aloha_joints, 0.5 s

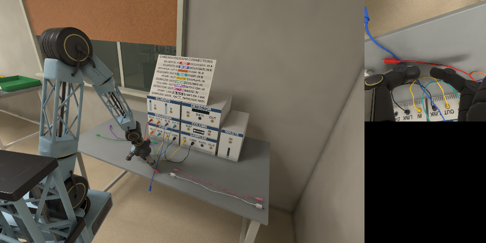R joints 8 14 -14 143 47 5 -123, 506 -164 47, 33 -11 -94, 55 83 9, 18, tips 0 -22 158, 30 125 157, 0 19 160, -30 122 159. Torso joints 395. Base. Camera -340 -492 774, 88 13 -45, 16 -99 4
[0.138, 0.236, -0.238, 2.499, 0.826, 0.091, -2.145, 0.12, 0.000, -0.022, 0.158, 0.030, 0.125, 0.157, 0.000, 0.019, 0.160, -0.030, 0.122, 0.159, 0.395, 0.000, 0.000, 0.000]

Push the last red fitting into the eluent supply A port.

[-0.056, 0.235, -0.430, 2.503, 0.809, 0.058, -2.000, 0.11, 0.000, -0.022, 0.158, 0.030, 0.125, 0.157, 0.000, 0.020, 0.160, -0.030, 0.126, 0.156, 0.395, 0.000, 0.000, 0.000]
